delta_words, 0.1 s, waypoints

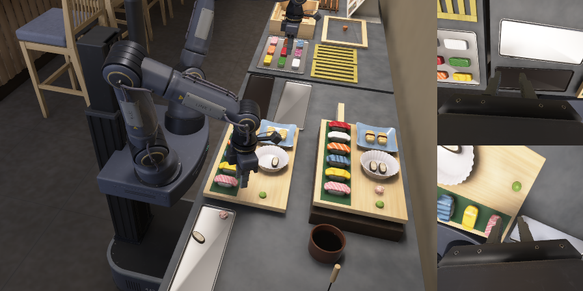R 82 798 786, 1 100 0, 25 0 -97, 30. L 303 721 1455, 0 100 0, -25 0 -97, 37. Base. Camera 1753, 1 65 76, 100 -2 0

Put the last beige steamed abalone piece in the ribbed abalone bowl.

R left 12 near 14 cw 6 L right 0 tipaway 0 B500500500
